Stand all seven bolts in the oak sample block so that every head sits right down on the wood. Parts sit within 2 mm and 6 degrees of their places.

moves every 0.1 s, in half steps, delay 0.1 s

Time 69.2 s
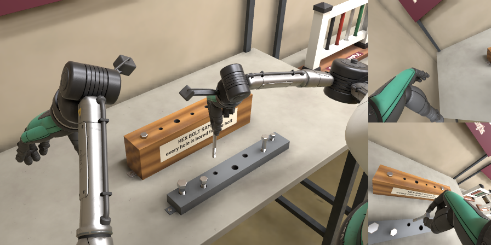C536 R516655468500600500485500599003t515533624i517558625m507544567r490540559l479540553e598628474 L447618387501600500588499452096t515512623i521394624m504394625r487393622l472396602e483612302

R468442588m500500497r500501498l500501498
R464464598
R462482604
R462494604m500501498r499501499l500501499
R465504596
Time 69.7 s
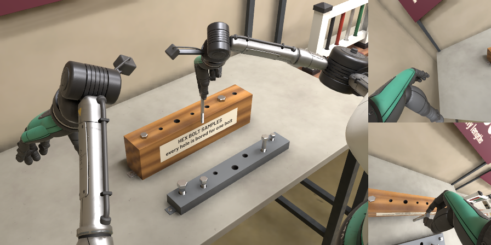C536 R508647492500600499485501599003t515533624i517558625m507544564r490541557l478541551e594624473 L447618387501600500588499452096t515512623i521394624m504394625r487393622l472396602e483612302

R470510581503500501500
R478516560r500502499
R487518536
R496518515
R499512503
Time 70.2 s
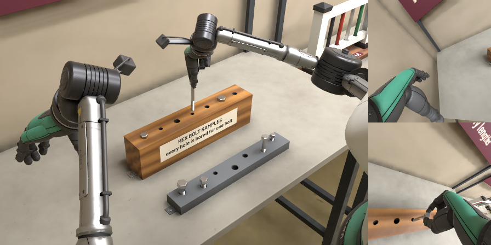C536 R503650506500600499485501599003t515533624i517558625m507545562r490543556l478542551e589624472 L447618387501600500588499452096t515512623i521394624m504394625r487393622l472396602e483612302

R500506500
hold
hold
hold
R500502500
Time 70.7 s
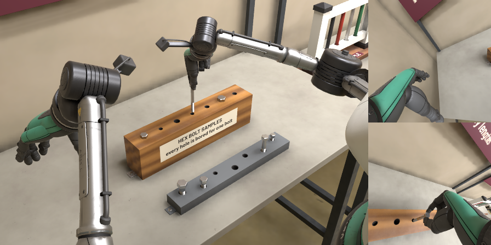C536 R503651506500600500485500599003t515533624i517558625m507545562r490543556l478542550e590625472 L447618387501600500588499452096t515512623i521394624m504394625r487393622l472396602e483612302

R501506502
R499510503
R499510503
R500510500
R502510499
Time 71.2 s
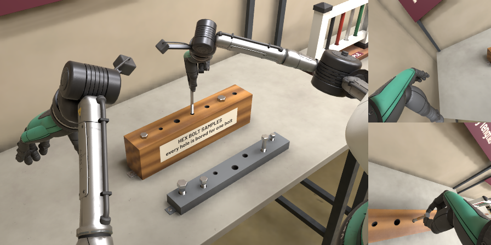C536 R503653506500600500485500599003t515533624i517558625m507545562r490543556l478542550e590626472 L447618387501600500588499452096t515512623i521394624m504394625r487393622l472396602e483612302

R502510499
R502510499
R500510500e503496501
R499510498
R499510498
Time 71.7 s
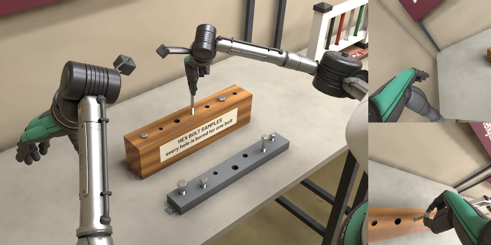C536 R503656506500600500485500599003t515533624i517558625m507545562r490543556l478542550e590626472 L447618387501600500588499452096t515512623i521394624m504394625r487393622l472396602e483612302

R501512497
R502510499
R502510499t502511496
R501510497
R499510498
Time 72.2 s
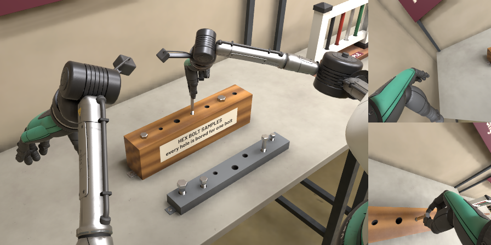C536 R503659506500600500485500599003t515533624i517558625m507545562r490543556l478542550e591627472 L447618387501600500588499452096t515512623i521394624m504394625r487393622l472396602e483612302

R500510500
R500512500
R502512499
R500510500
R500508500
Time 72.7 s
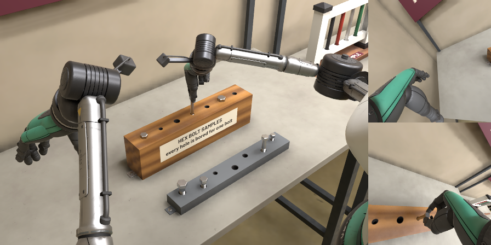C536 R503662506500600500485500599003t516533623i517558625m507545562r490543556l478542550e591628472 L447618387501600500588499452096t515512623i521394624m504394625r487393622l472396602e483612302

R499510498
R501508497
hold
hold
hold
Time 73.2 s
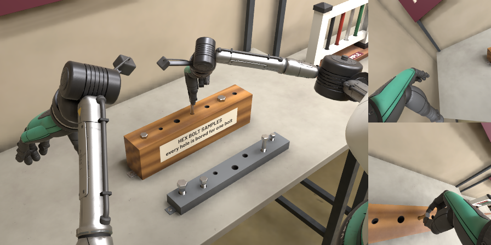C536 R503664506500600500485500599003t516533623i517558625m507545562r490543556l478542550e592629472 L447618387501600500588499452096t515512623i521394624m504394625r487393622l472396602e483612302

R500512500
R500524500
R500538500
R500540500
R502536499
R502524499t501508498i501492497
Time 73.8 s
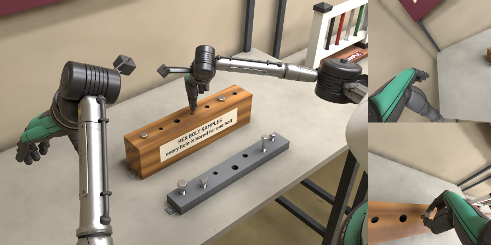C536 R503671506500600500485500599003t516533623i517558625m507545562r490543556l478542550e592632472 L447618387501600500588499452096t515512623i521394624m504394625r487393622l472396602e483612302

R502512499t500503499i500497499
R500506500t500499500i500501500
Rt500499500i500501500
Rt500498500i500502500
Rt500498500i500503500
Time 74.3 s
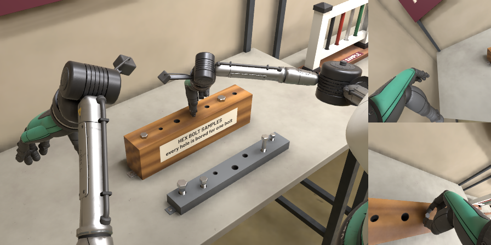C536 R503674506500600500485500599006t515531624i516559625m507545562r490543556l478542550e592632472 L447618387501600500588500452096t515512623i521394624m504394625r487393622l472396602e483612302

Rt500495500i499507500m500500502r500499501l500499501
Ri499509500r500499502l501497503
Ri499509501m500500505r500498506l500499504
Ri499507501m500500506r500499504l500499503
Ri499504501m499499509r500498508l501499506
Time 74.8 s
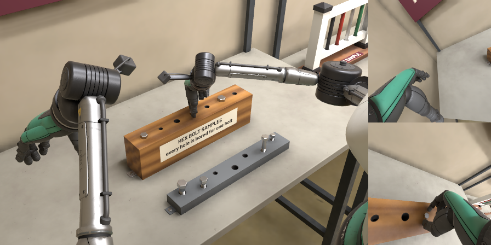C536 R503674506500600500485500599014t515527624i516567625m507544566r490541560l478540554e592632472 L447618387501600500588499452096t515512623i521394624m504394625r487393622l472396602e483612302

R500498500t500504500i500499500r500499505l501499505
R500488500t500509499i501492499m500500501r500500502l501500502
R504474498t501513497i502488497m500500497r500500497l501501498
R523464492t500496501i500501501m500500501r500500501l500500501
R546466484t500490502i499508502m500500502
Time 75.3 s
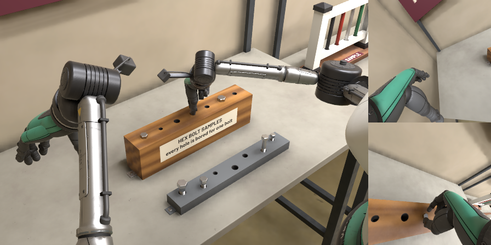C536 R503671506500600500485500599001t516536622i517560623m506544571r490540563l479539557e594631472 L447618387501600500588499452096t515512623i521394624m504394625r487393622l472396602e483612302

R574478474t499489502r500500502l500500502e570484515
R593490468i499504500m500500501r500500501e593482514
R605498465m500500501
R607502464t500499500
R606502463
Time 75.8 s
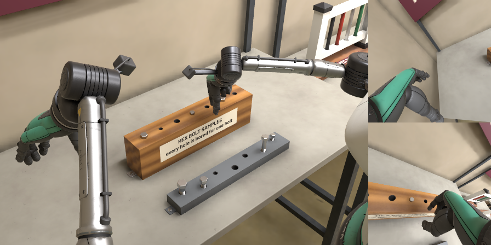C536 R524667499499600501485499599017t515525624i515570626m506544574r490540566l479539559e616627474 L447618387501600500588499452096t515512623i521394624m504394625r487393622l472396602e483612302

R604506463
R602512464
R597520467
R581528471
R560534478
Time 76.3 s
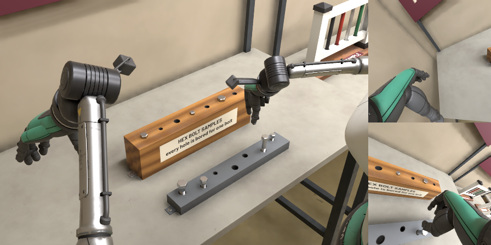C536 R549670489500600501485499599018t515524624i515570626m506544574r490540566l479539559e640618468 L447618387501600500588499452096t515512623i521394624m504394625r487393622l472396602e483612302

R534530487
R515524495
R504516498
R502510499
R500504500
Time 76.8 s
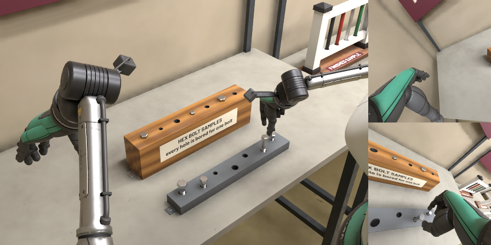C536 R555677487500600500485500599018t515524624i515570626m506544574r490540566l479539559e644617466 L447618387501600500588499452096t515512623i521394624m504394625r487393622l472396602e483612302

hold
hold
hold
R500514500
R501528502
R501532502
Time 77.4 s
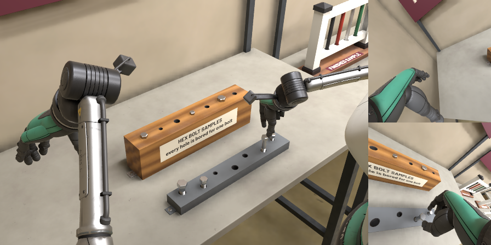C536 R555680487500600500485500599018t515524624i515570626m506544574r490540566l479539559e644617466 L447618387501600500588499452096t515512623i521394624m504394625r487393622l472396602e483612302

R500528500t500503500i500497500
R499520498t500505500i500495500
R499512498t500505500i500494500
R500504500t500505500i500494500
Rt500504500i500494500
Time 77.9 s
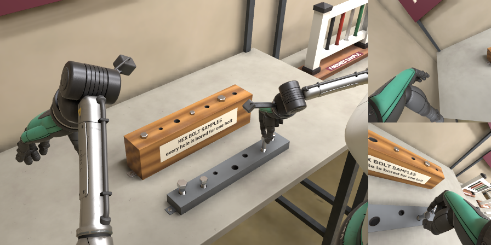C536 R555684487500600500485500599010t515529624i515564626m506544574r490540566l479539559e643618467 L447618387501600500588499452096t515512623i521394624m504394625r487393622l472396602e483612302

Rt500504500i501494500
Rt500502499i500497499
Rt500507498i501493498m500500499r500500499l500500499
Rt501512496i502489496m500500497r500500497l500500497
Rt501514496i502488496l501500497
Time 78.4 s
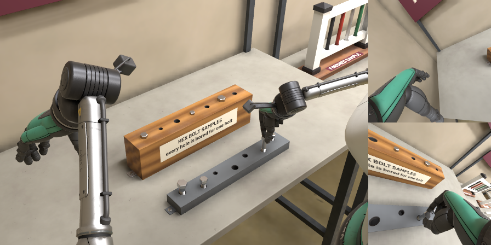C536 R555684487500600500485500599006t515531624i516561626m506544573r490540565l479539558e643618467 L447618387501600500588499452096t515512623i521394624m504394625r487393622l472396602e483612302

R500490500t501514496i502487496m500500497r500500497
R500474500m500500497r500500497l501501498
R500446500m500500497l500500498
R498414501m500500497r500500497l500500498
R495394513m500500497r500500497l500500498
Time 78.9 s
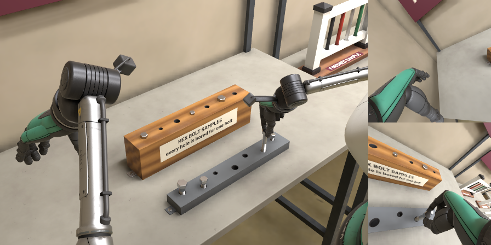C536 R555675487500600500485500599006t515532624i516560626m507544568r490540561l479539555e644616466 L447618387501600500588499452096t515512623i521394624m504394625r487393622l472396602e483612302

R488392532
R477406553t502513496m500500497r500501498l500501498
R468424577
R462448593m500500497r500501498
R458468603
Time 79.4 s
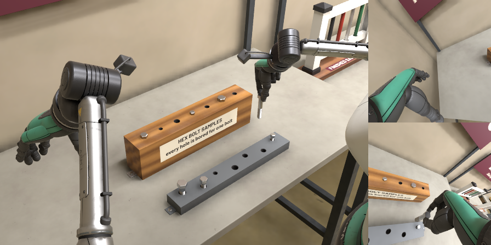C536 R549653502500600499485501599006t515532624i516561626m507544564r490541557l479540552e638618469 L447618387501600500588500452096t515512623i521394624m504394625r487393622l472396602e483612302

R457484606m500501498r499501499l500501499e438518523
R456496609
R459502601
R466512587r500502499
R476514565
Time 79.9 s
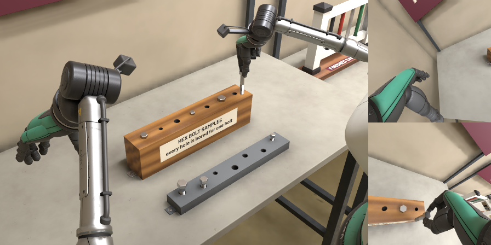C536 R539652527500600499485501599006t515532624i516561626m507545562r490542556l478541551e621623474 L447618387501600500588500452096t515512623i521394624m504394625r487393622l472396602e483612302

R484518539
R493516518
R498512505
R501506502
hold
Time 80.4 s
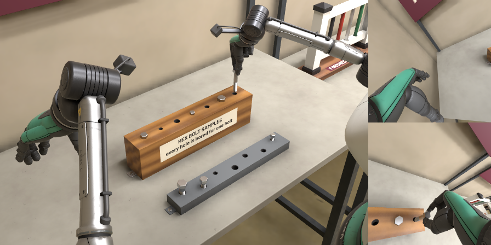C536 R537655533500600500485500599006t515532624i516561626m507545562r490543556l478541551e618624474 L447618387501600500588499452096t515512623i521394624m504394625r487393622l472396602e483612302

hold
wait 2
R500502500
R498506501
R498508501
R499508503
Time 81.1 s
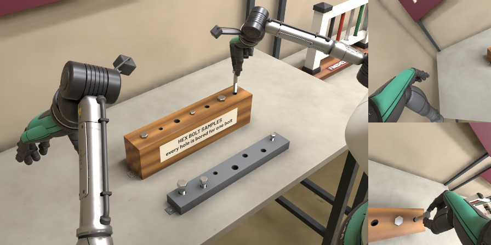C536 R537656533500600500485500599006t515532624i516561626m507545562r490543556l478541551e618624474 L447618387501600500588499452096t515512623i521394624m504394625r487393622l472396602e483612302

R501508502
R500508500
R499508498
R500508500
R502506499
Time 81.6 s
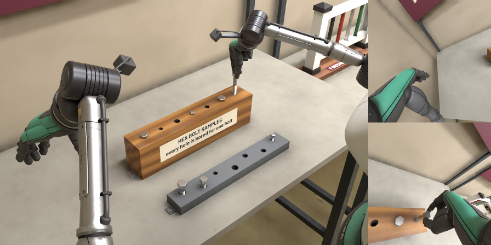C536 R537659534500600500485500599006t515532624i516561626m507545562r490543556l478541551e618625474 L447618387501600500588499452096t515512623i521394624m504394625r487393622l472396602e483612302

R502502499
hold
hold
R501514497
R504534494
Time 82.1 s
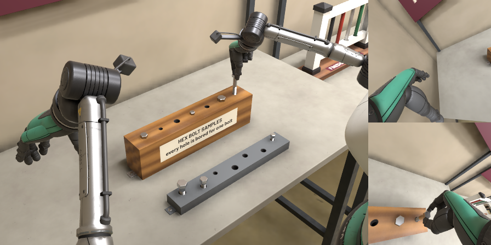C536 R537659534500600500485500599006t515532624i516561626m507545562r490543556l478541551e619625474 L447618387501600500588499452096t515512623i521394624m504394625r487393622l472396602e483612302

R505552496
R501558497
R502552499
R502538499t501510498i502490497
R502518499t500503499i500496499
